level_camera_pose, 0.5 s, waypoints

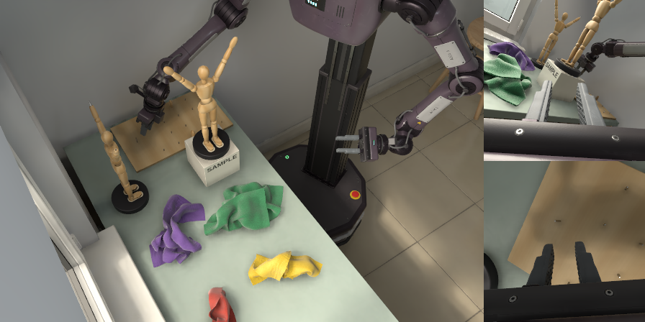R -369 1381 1124, -34 94 -5, 41 19 89, 26. L 306 1296 983, -99 -12 -7, -1 -43 90, 30. Base. Camera 2207, -1 82 58, 100 2 0
R408845531466594495541519589026 L576824496401488493499457590030 B500500500

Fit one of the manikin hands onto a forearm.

R414846564459582541572501569026
